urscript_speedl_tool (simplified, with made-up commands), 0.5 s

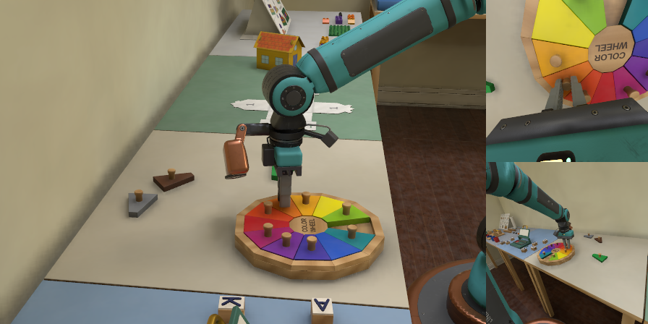R 81 583 1134, -1 100 0, 9 0 -100, 16. Camera 632, 0 41 91, 100 0 0

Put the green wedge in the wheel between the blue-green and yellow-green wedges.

speedl(in_tool([0.000, -0.001, -0.017, 0.00, 0.00, 0.00]), a=5)
rq_move(176)
